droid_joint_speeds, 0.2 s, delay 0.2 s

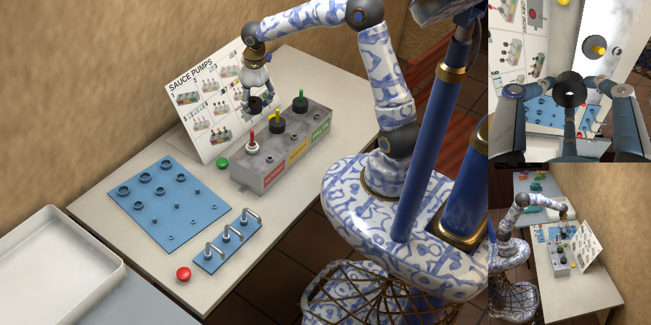R joints 20 28 32 98 -18 58 -142, 529 33 1034, 1 -1 -100, -94 34 -2, 50, tips 0 -33 146, 29 16 146, -29 17 146. Torso joints 580. Base. Camera -316 1070 2153, 45 -53 -72, -77 -64 -1

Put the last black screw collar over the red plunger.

[-0.04, -0.05, 0.22, 0.16, -0.05, -0.01, -0.45, 0.75, 0.000, 0.000, 0.000, 0.000, 0.000, 0.000, 0.000, 0.000, 0.000, 0.000, 0.000, 0.000, 0.00]
